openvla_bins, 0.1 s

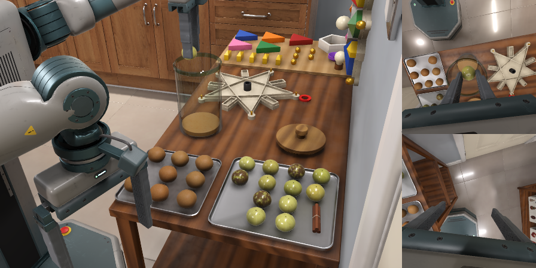R -136 167 601, 5 83 56, -67 44 -60, 128. L -25 -217 1035, 5 82 57, 36 -54 76, 36. Base. Camera 636, -5 -82 -56

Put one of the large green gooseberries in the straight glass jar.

128 128 128 128 128 128 255 129 134 133 129 139 135 68 128 128 128
